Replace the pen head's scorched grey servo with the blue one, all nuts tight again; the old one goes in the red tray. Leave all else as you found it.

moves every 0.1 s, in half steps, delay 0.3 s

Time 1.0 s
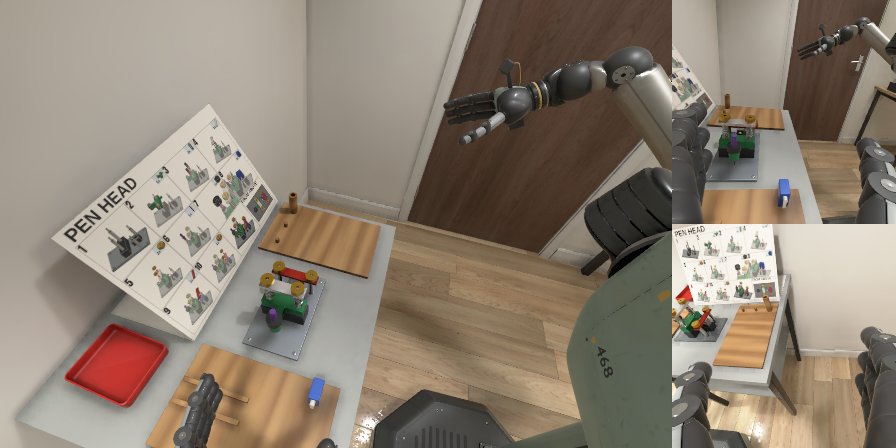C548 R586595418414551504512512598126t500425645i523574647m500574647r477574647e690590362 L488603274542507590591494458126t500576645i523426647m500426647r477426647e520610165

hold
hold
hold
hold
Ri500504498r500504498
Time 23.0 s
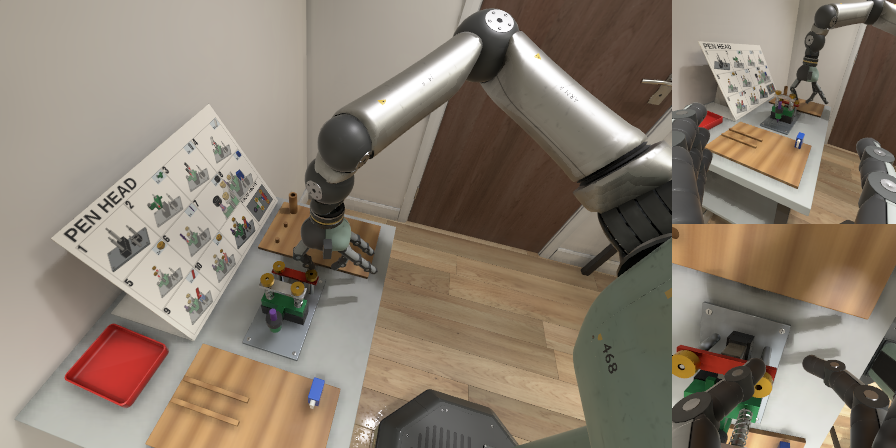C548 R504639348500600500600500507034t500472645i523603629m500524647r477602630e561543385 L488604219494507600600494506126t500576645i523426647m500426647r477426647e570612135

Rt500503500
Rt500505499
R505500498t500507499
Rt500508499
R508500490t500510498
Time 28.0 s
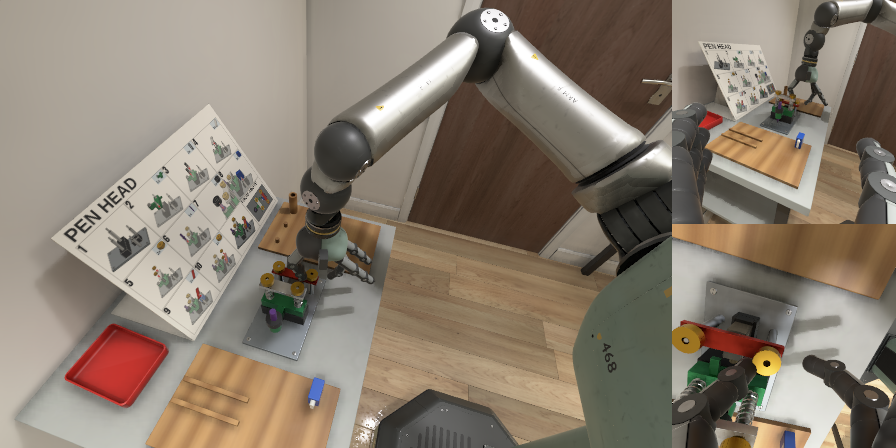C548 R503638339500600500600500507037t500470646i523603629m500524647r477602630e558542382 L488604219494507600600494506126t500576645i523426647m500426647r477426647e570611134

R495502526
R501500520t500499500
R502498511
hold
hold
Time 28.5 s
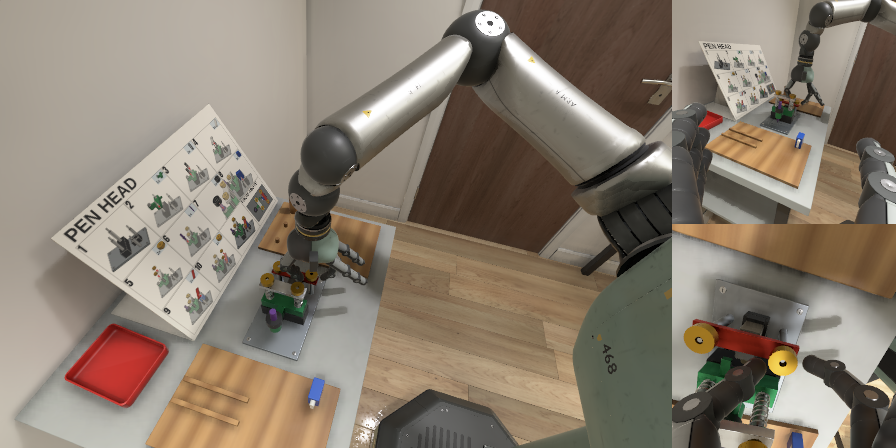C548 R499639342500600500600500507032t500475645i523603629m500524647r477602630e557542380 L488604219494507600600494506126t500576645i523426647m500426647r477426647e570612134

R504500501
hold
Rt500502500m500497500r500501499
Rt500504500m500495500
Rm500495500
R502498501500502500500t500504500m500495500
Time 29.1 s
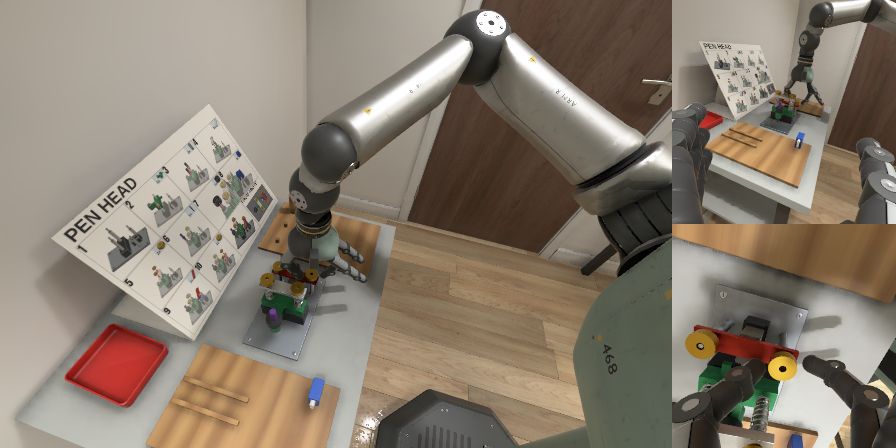C548 R499639343500600500600500507032t500474645i523603629m500524647r477602630e557542381 L488604219494507600600494506126t500576645i523426647m500426647r477426647e570612134

Rt500504500m500495500
Rt500504500m500495500
Rt500501500m500498499
Rt500505498i500498502m500491496r500500499
Rt500510496i500494505m500484493r500497503
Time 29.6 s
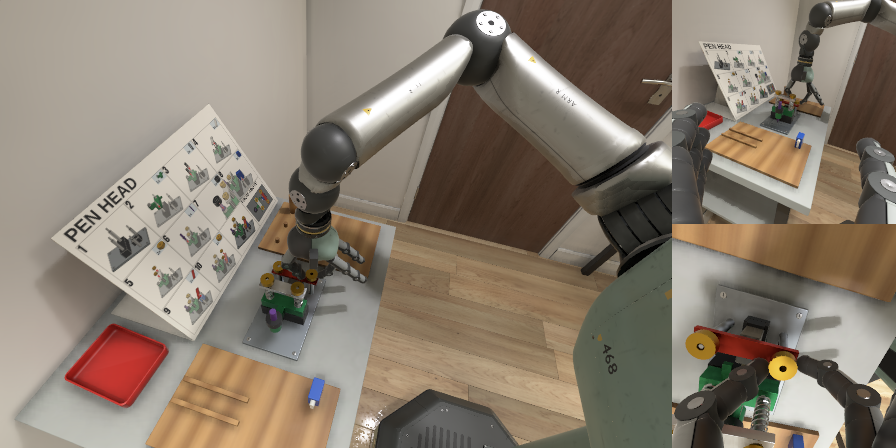C548 R499639343500600500600500506022t500479645i523603629m500518647r477601631e557542381 L488604219494507600600494506126t500576645i523426647m500426647r477426647e570612134

Rt500513495m500481492r500494505
Ri500494505r500493505
R503496503i500494505r500493505
Ri500493505r500494505
R502494501i500493505r500493504
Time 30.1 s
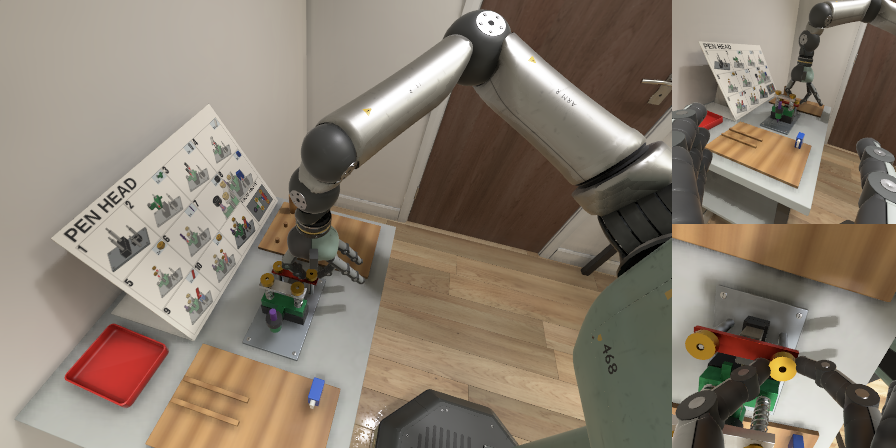C548 R499639343500600500600500506018t500480644i523597634m500516646r477595635e557542381 L488604219494507600600494506126t500576645i523426647m500426647r477426647e570612134

R502494501i500493504
R502490501i500493504r500499501
R504484506i500493504
R506476513499496502500i500493504
R508482531500490500500
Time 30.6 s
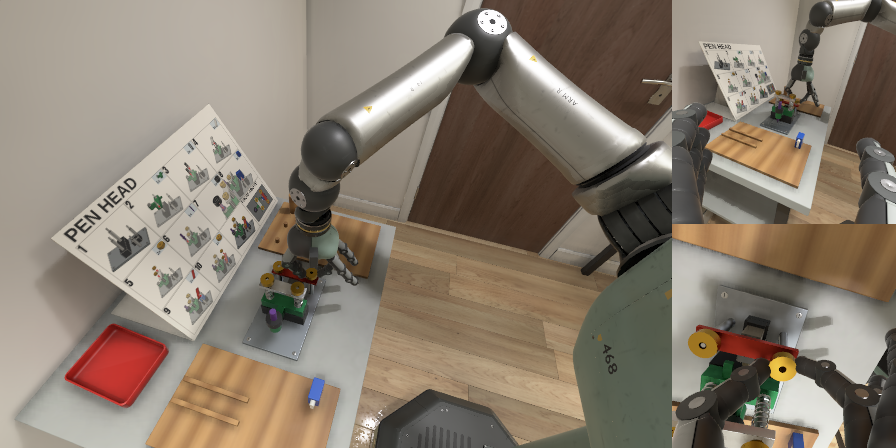C548 R499638343500600500600500506018t500480644i523587640m500516646r477583644e557541381 L488604219494507600600494506126t500576645i523426647m500426647r477426647e570612134

R513502561500484500500
R519526584500478500500
R521538591500474500500i500498501r500501499
R519544586500476500500e529516530
R515550561500484500500
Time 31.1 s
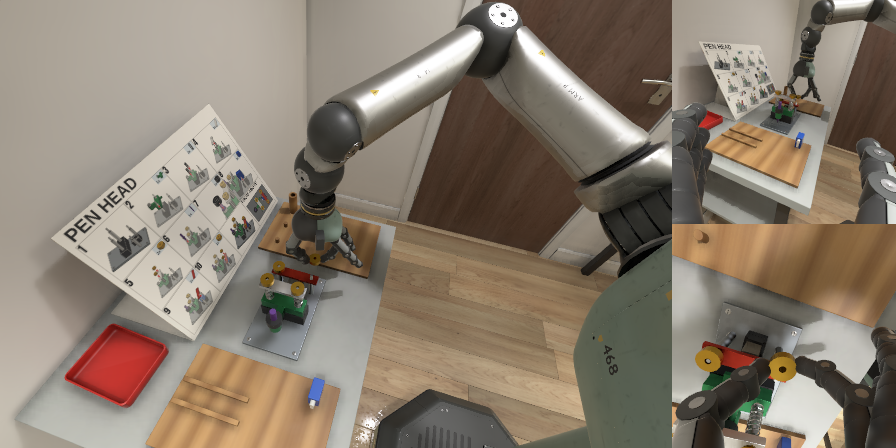C548 R502637355500600500598500518018t500480644i523581644m500516646r477588641e564541386 L488604219494507600600494506126t500576645i523426647m500426647r477426647e570612134

R511552538
R507548520502498501500e499540515
R505534510e498538512
R503516503
R502502501
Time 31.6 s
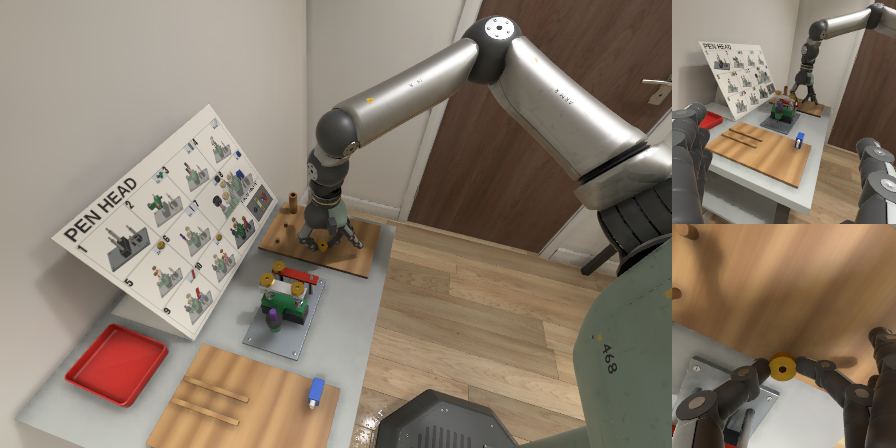C548 R505651369501600500595500530018t500480644i523579645m500516646r477584643e568548393 L488604219494507600600494506126t500576645i523426647m500426647r477426647e570612134

hold
hold
R502502501t500507498m500489497r500503498
R502506501t500501500m500498500r500501500
R502506501t500499500m500501500
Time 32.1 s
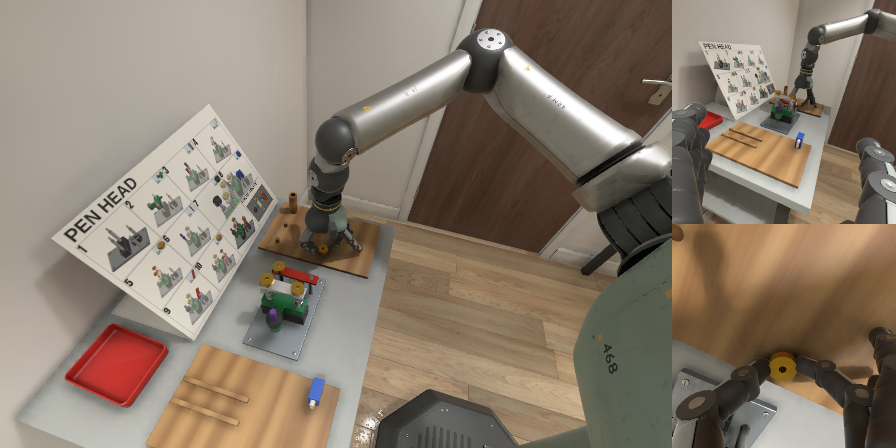C548 R505653370500600500595500530018t500480644i523579645m500516646r477584643e568551393 L488604219494507600600494506126t500576645i523426647m500426647r477426647e570611134

hold
Rt500499499m500500499
Rt500499500m500501500r500499501
R502496501t500496500i500504498m500505500r500503498
R502490501t500495500m500506500
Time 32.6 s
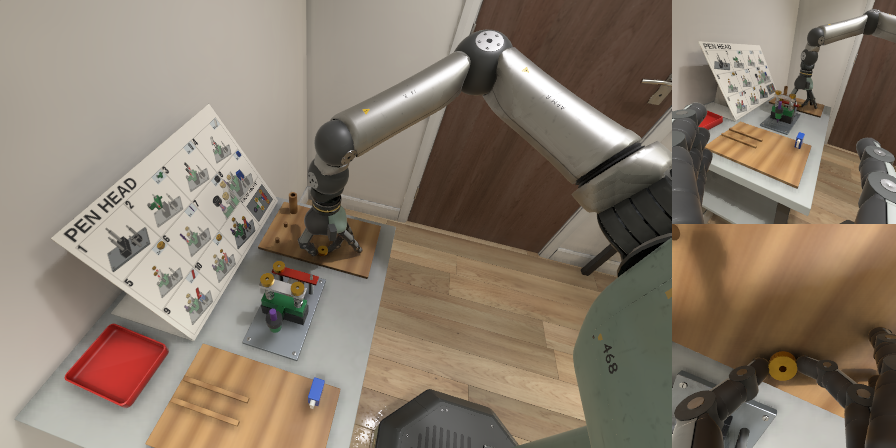C548 R505654370500600500595500530022t500478644i523579645m500518646r477585643e567551393 L488604219494507600600494506126t500576645i523426647m500426647r477426647e570611134

R503476499t500496500i500506497r500505497
R501460496500498500500t500499500i500512492r500506496
R493442491500496500500i500513492r500510493
R483432483500496500500i500513491r500514489
R462438471500496500500i500510492
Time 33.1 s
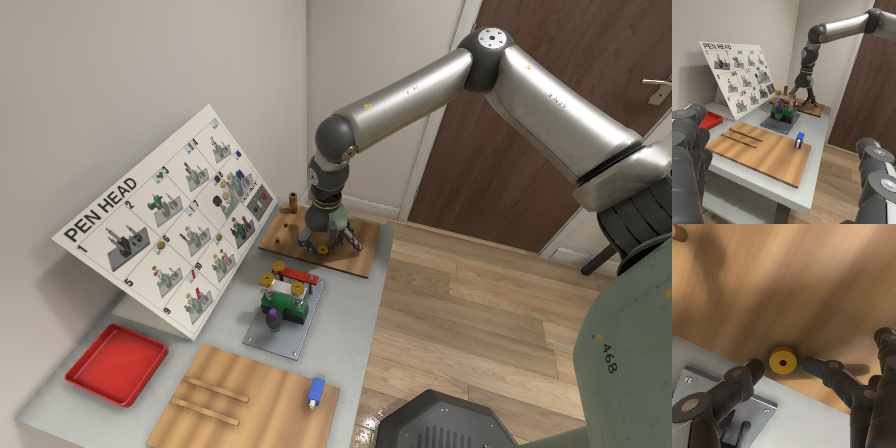C548 R505649369500600500595500531032t500474644i523586641m500524646r477587641e568549393 L488604219494507600600494506126t500576645i523426647m500426647r477426647e570611134

R443450459500494500500i500506495
R432464453500494500500i500507494
R429470450500494500500t500499500r500506495
R444484451i500503497r500506495
R461494451r500506494
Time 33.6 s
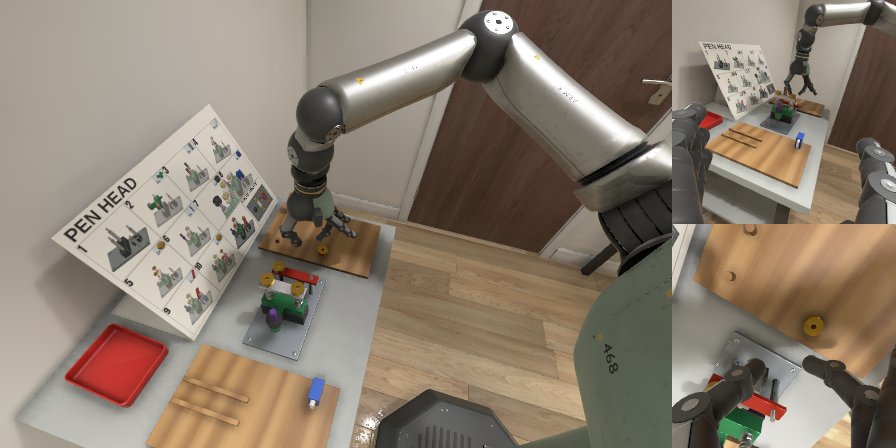C548 R492635361500600500594500535032t500474644i523600632m500524646r477596634e559542383 L488604219494507600600494506126t500576645i523426647m500426647r477426647e570611134

R480502458r500503497
R492506471r500502498
R497504484r500504497
hold
Rr500502498
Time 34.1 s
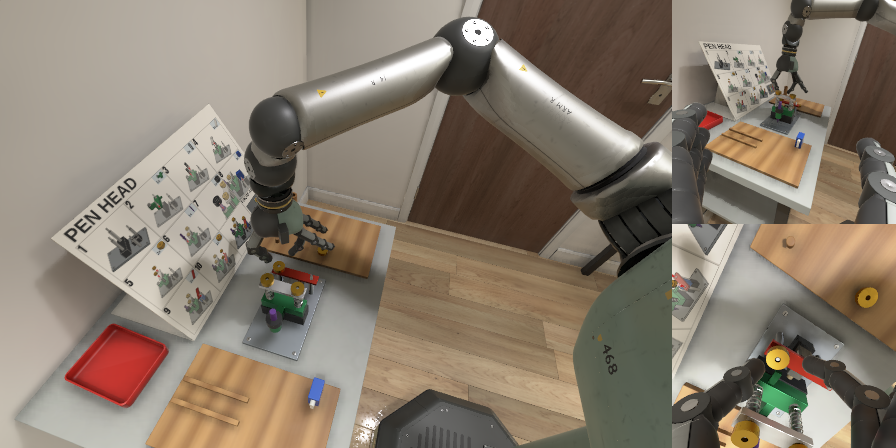C548 R482633349500600500593499536033t500474644i523602629m500524646r477600632e550543372 L488604219494507600600494506126t500576645i523426647m500426647r477426647e570611134

hold
R503502503
R503514503
R503528503499498502500e496510500
R504526501
R506518500
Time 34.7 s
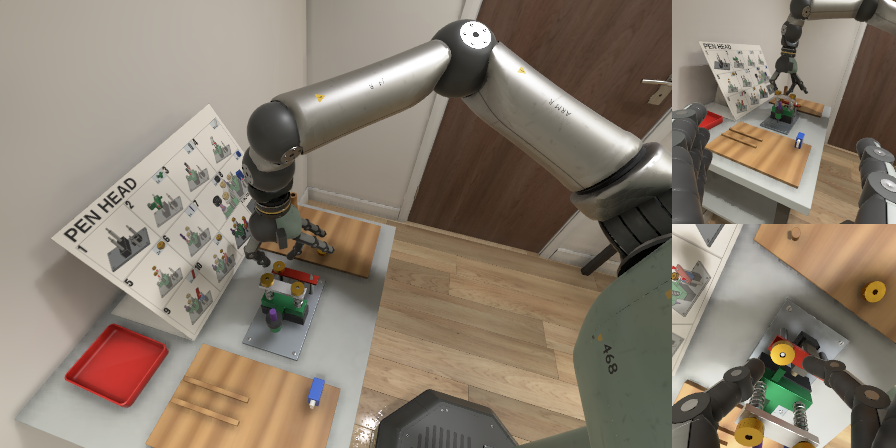C548 R482634348500600500593500536033t500474644i523602629m500524646r477603629e549544372 L488604219494507600600494506126t500576645i523426647m500426647r477426647e570611134

R522508500
R537502497
R536498495t500501500
R532500495t500505500
R527500502t500508499
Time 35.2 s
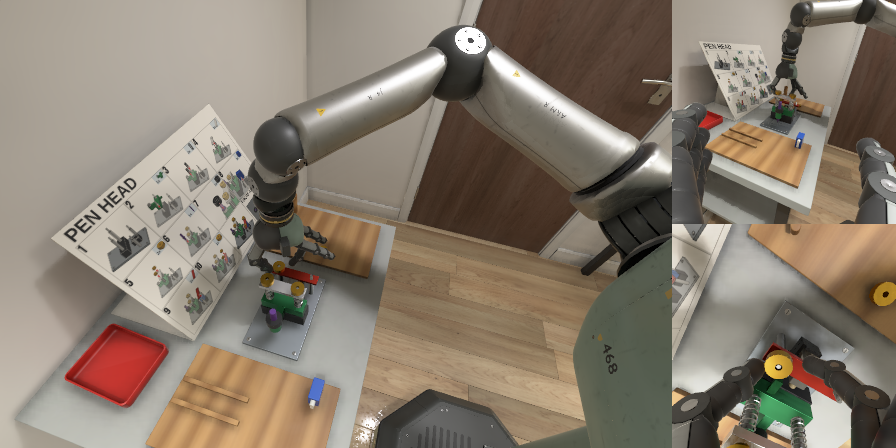C548 R483640348499600500593501537034t500473645i523603629m500524646r477603629e550545374 L488604219494507600600494506126t500576645i523426647m500426647r477426647e570611134

R525500507t500510499
R518498513t500510499
R514498520t500510498
R508498524
R500500528
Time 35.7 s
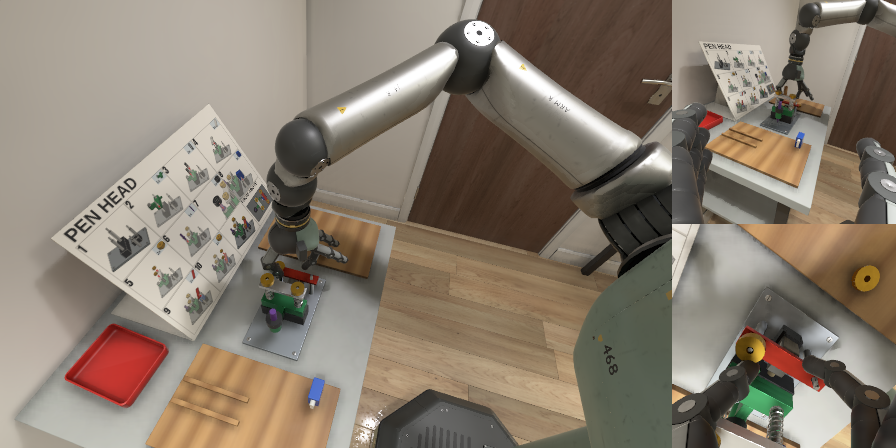C548 R491639346499600500592501538035t500471646i523603629m500524646r477603629e554544379 L488604218494507600600494506126t500576645i523426647m500426647r477426647e570611134

R495500526t500501500
R491498522t500499500
R488496519t500497501
R485498516t500495501
R484500509t500495501
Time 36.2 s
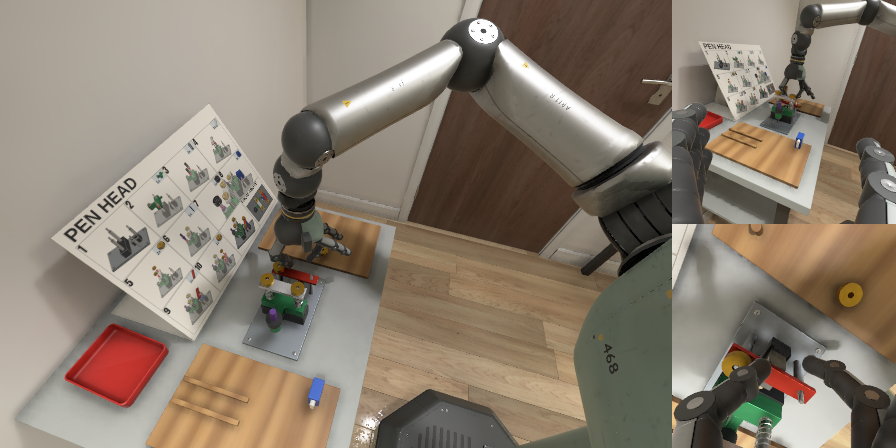C548 R491640352499600500593501537026t500480644i523603629m500524646r477603629e556545381 L488604219494507600600494506126t500576645i523426647m500426647r477426647e570611135

R483498504t500495501
R486498497t500494501
R488500491t500494501
R492498486
R496498481t500496501
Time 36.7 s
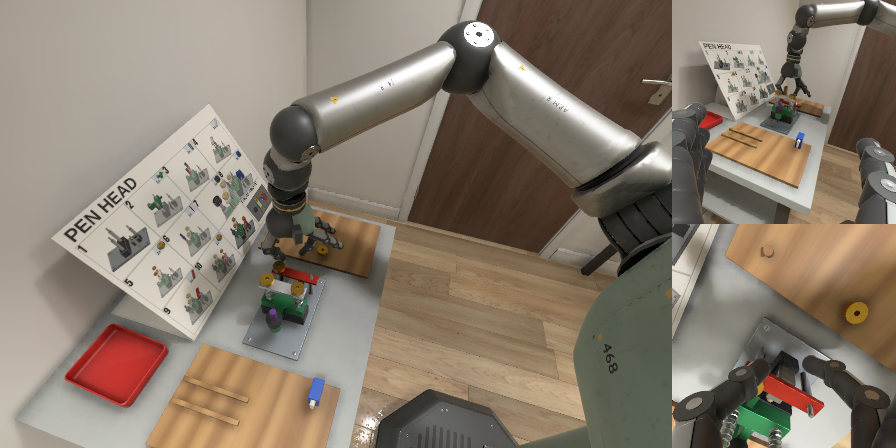C548 R487639355500600500593500537028t500478644i523603629m500524646r477603629e554545379 L488604219494507600600494506126t500576645i523426647m500426647r477426647e570611135

R502498477
R511498472
R517498472
R523500479t500504499
R525500486t500507499
